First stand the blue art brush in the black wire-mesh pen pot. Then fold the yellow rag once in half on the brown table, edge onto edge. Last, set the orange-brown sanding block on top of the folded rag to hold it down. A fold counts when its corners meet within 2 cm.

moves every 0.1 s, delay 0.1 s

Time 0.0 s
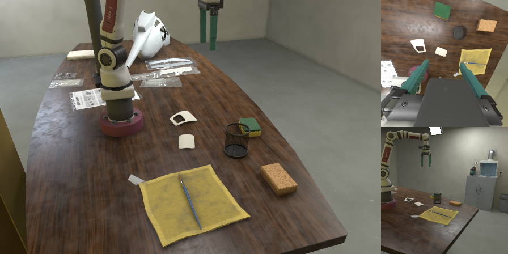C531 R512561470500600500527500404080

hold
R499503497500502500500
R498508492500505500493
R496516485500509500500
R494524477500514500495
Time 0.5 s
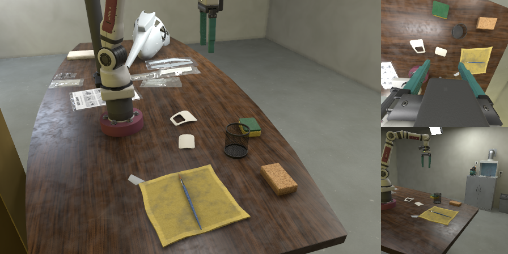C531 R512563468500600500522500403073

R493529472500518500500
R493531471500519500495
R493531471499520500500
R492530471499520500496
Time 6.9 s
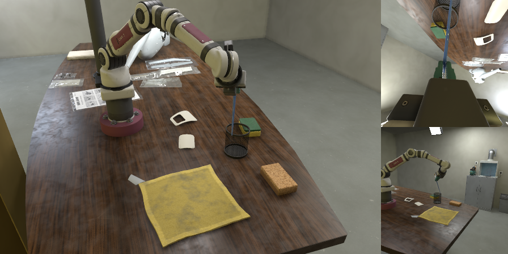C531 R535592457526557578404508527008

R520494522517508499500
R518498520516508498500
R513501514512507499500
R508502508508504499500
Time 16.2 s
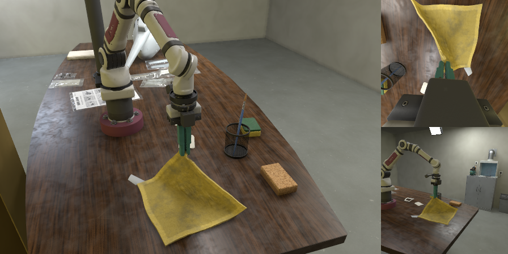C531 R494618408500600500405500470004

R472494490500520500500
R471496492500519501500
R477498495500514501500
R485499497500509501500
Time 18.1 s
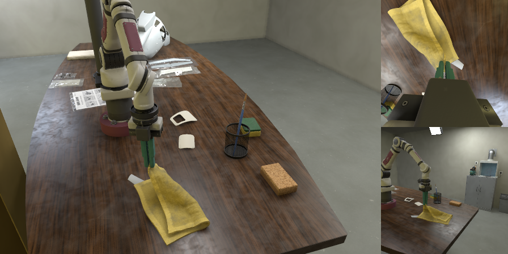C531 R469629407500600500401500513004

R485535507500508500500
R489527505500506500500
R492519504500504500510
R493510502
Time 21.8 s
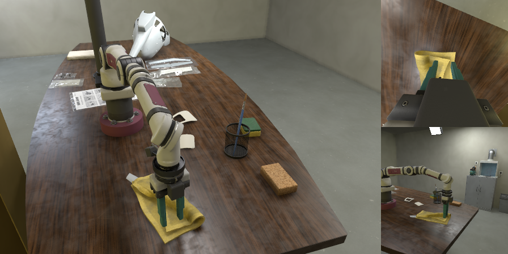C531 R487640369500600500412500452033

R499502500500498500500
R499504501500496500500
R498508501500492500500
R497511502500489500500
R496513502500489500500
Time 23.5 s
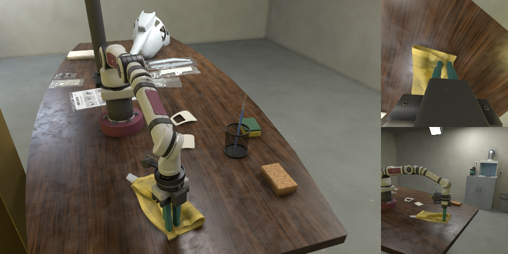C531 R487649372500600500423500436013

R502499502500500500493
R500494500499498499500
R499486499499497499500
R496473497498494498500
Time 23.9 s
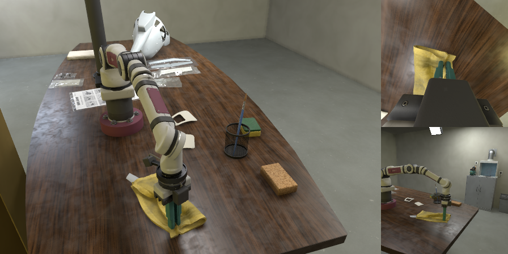C531 R488648373500600500424500435007

R494465494497491497500
R493469493497492497500
R494479494498494498500
R497490497499497499500
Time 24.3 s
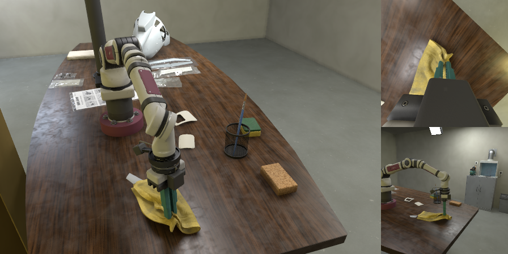C531 R486636371504600496431500428006

hold
hold
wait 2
R500504499500502499500
R501509497499505499500
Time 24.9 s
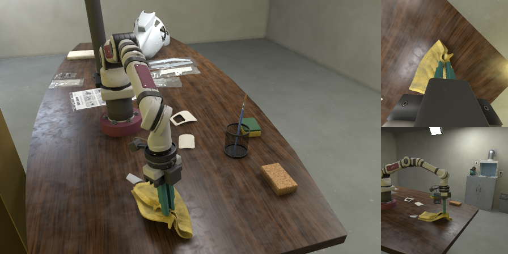C531 R485633370505600495433500426006

R502517495499508499500
R503522494498510499500
R504525493498509499500
R505523494499507499500
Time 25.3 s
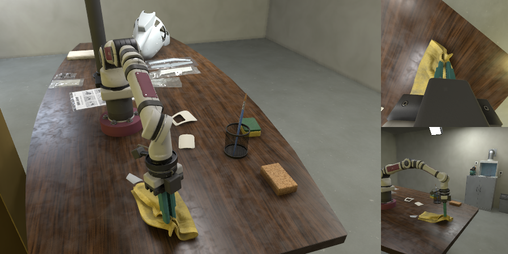C531 R486640368506600493425500434006

R505519495
R504514496499501500508
R500507496499500500500
R496502495500500500517
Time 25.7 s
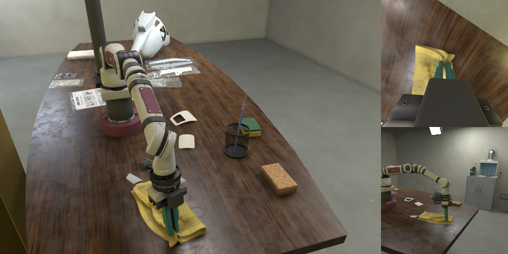C531 R488648366506599492421500438006

R494500495
R494500496500500500508
R496500497
R498498497
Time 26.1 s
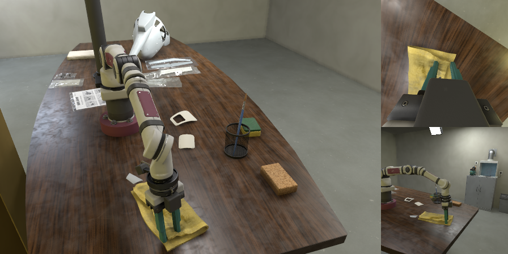C531 R486648364506599492421500438031

R500492497
R502486497
R504483496
R504484495
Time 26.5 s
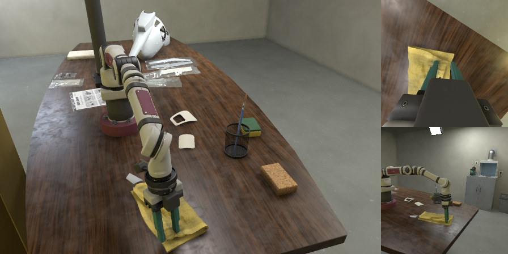C531 R485645363506599492421500438031

R503490497
hold
hold
hold
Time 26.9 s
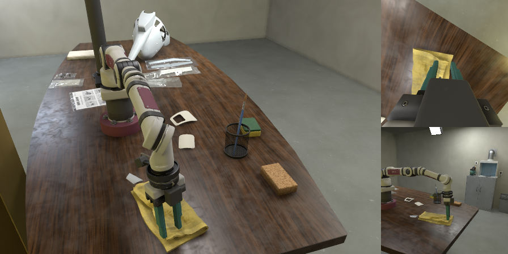C531 R487641362506599492421500438031

R499503501500498500500
R498506502500496500500
R497511503500494500500
R497514503500493500500
R498514502
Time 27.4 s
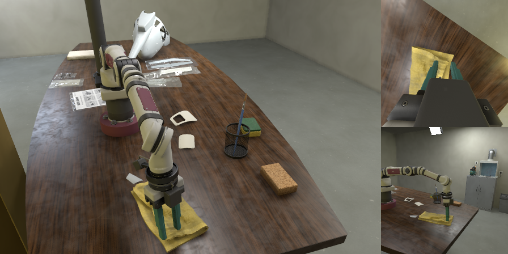C531 R486643363507599492425500434031

R500510501500498500500
R500505500
R501502500500500500491
R502500501
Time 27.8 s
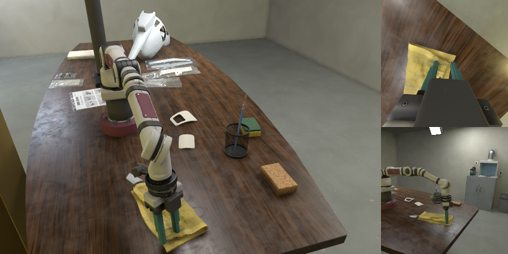C531 R486648363507599493428500431031

R503500503500500500485
R504499504
R504500504500500500494
R503500504500500500494
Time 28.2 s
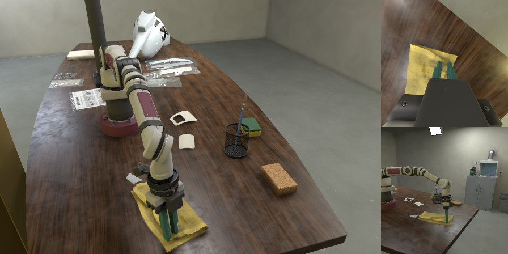C531 R487648364507599493427500431012

R503500503500500500495
R503499502
R502499502
R500495501499498499500
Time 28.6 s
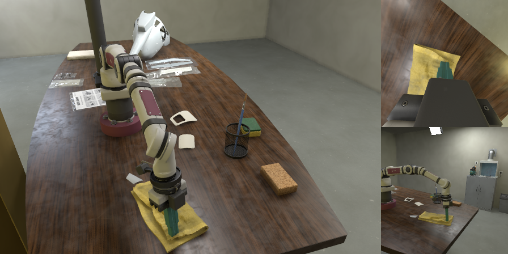C531 R488648365507599492427500431000

R500489499499497498500
R498480497498494497500
R497475495497492497500
R497478495497493497500
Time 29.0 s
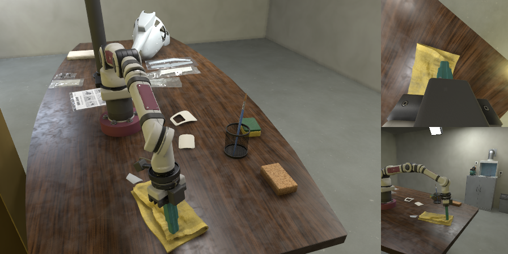C531 R488643365510599491431500428000

R498485496498495498500
R499493498
hold
hold
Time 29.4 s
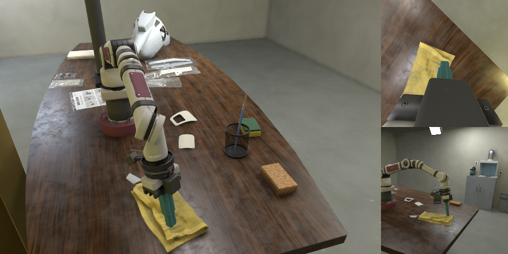C531 R487636364513598489436500423000

hold
hold
R499505500501502501531
R498511500502505502500
R497516500503507503500
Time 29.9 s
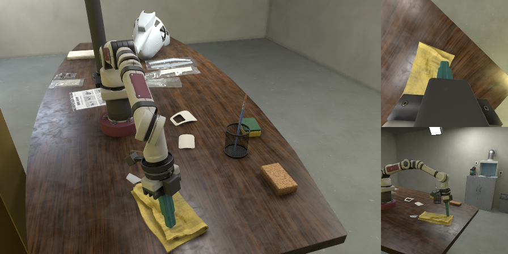C531 R487638364512599489435500424000

R497518500503508503500
R498518500502507503500
R499516500501504502500
R499513499
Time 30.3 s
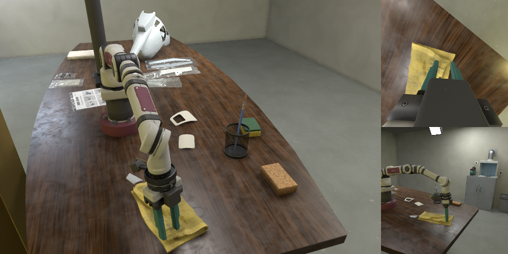C531 R486645364507599492428500431031

R499511500
R500506499
hold
hold
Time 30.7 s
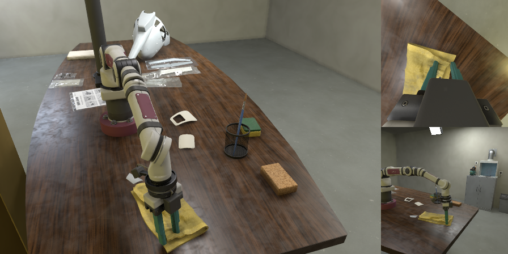C531 R486649363507599492427500431031

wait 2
R502500502500500500491
R503501503500500500482
R504501504
R504500504500500500491
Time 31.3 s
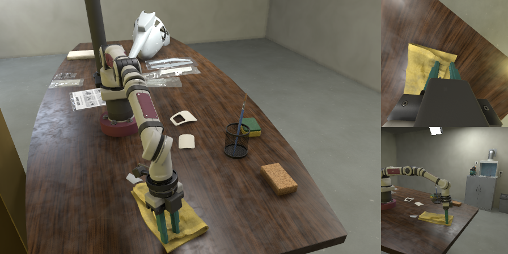C531 R486649364507599492427500431017

R504500504500500500493
R503500503
R502500502
R502500502
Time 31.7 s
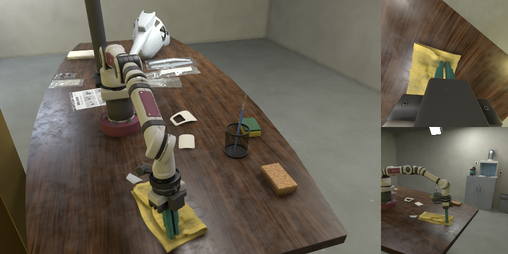C531 R488649365507599492427500431005

hold
hold
hold
R500495499500499499500
R499489498499497498500
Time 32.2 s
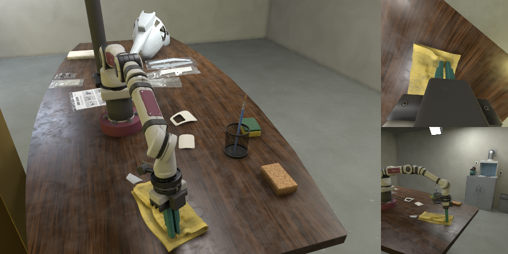C531 R488649366507599492427500431005

R498481495498494497500
R498477492497492497500
R498480492497493497500
R498487493498495498500
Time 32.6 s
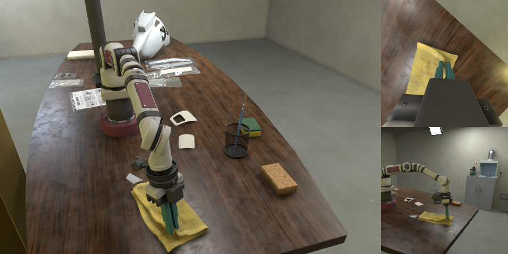C531 R488642364511599490433500426005

R499494496
hold
R500500500
hold
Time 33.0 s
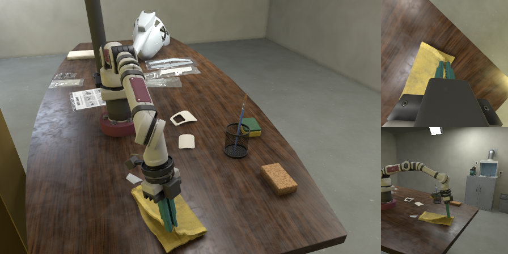C531 R487638362513599489436500423005

hold
R499504498499498499500
R498509496498497498500
R498516494498496498500
R498521494499497498500
R499520496499498499500
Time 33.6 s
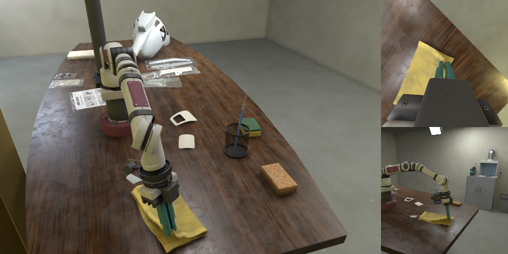C531 R487642361516598488439500421005

R499514497499499500509
R498508496
R496503494500500500514
R495500493
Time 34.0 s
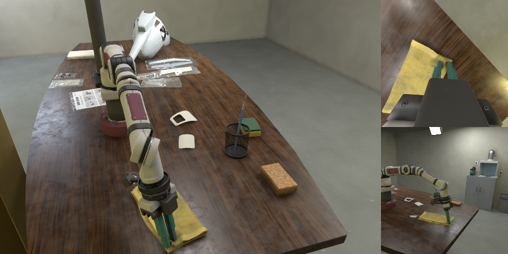C531 R486648359517598488440500420014

R496500495500500500508
R497500496
R498498497
R499493498
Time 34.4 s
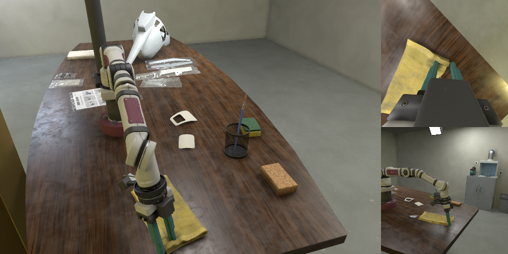C531 R484648357517598488440500420031

R500489499
R500491500
hold
R500499500
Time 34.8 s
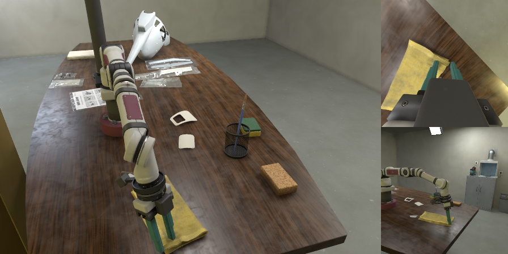C531 R484645357517598488440500420031

hold
hold
R501493501500501500503
R504485503500503499509
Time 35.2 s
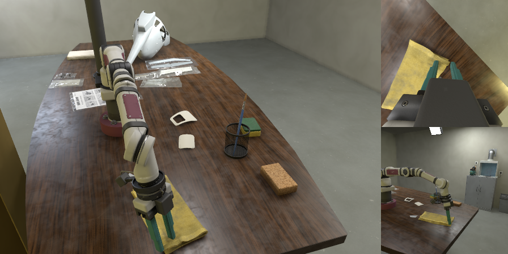C531 R484645357517598488440500420031

R514477511500506499500
R525476521500509499505
R535482530500510498500
R539492534500509498505
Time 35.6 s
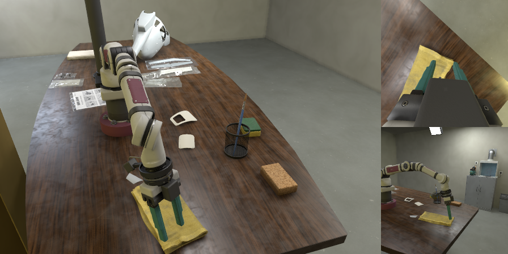C531 R490637361517598486434500425045

R542497535501509498500
R542498536501509498506
R542498536501509498500
R542498535500509498505
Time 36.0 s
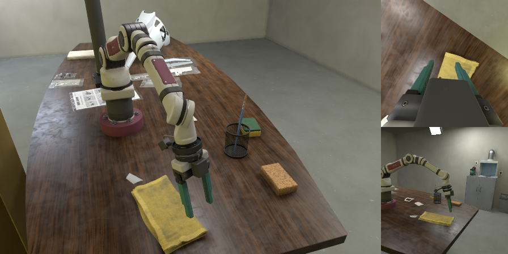C531 R506634375517597483425502434056

R543498535500509498500
R543498536501509498505
R542498535501509498500
R542498535501509498506
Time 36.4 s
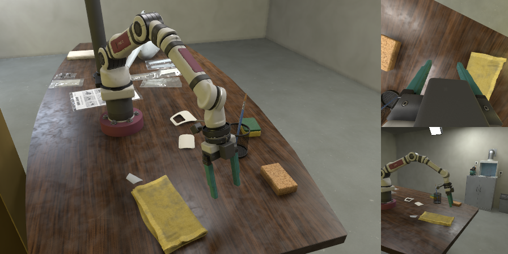C531 R524634390517597481417504445066

R542498535500509498500
R542498535500509498505
R542499535500509498500
R542502535501509498503
